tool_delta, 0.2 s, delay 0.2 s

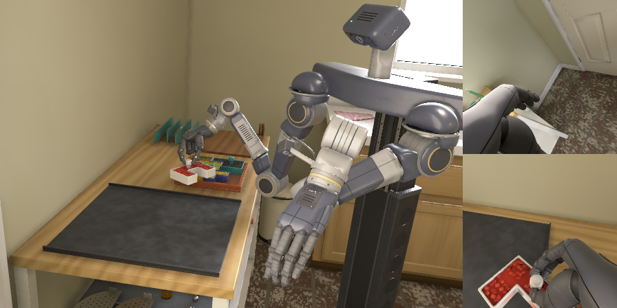R -109 573 1483, -9 87 -49, -95 8 31, 14, tips 13 31 124, 25 59 126, 6 61 125, -9 41 58, -19 36 59. L 136 441 690, 0 100 0, 63 0 78, 96, tips 15 12 123, 21 -106 124, 4 -106 125, -13 -107 122, -28 -104 102. Base. Camera 721, 2 34 94, 100 -7 0

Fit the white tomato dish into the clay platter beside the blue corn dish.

R477500486483502530487t504519493i497488496m499491496r500500500l501500500 L500500500
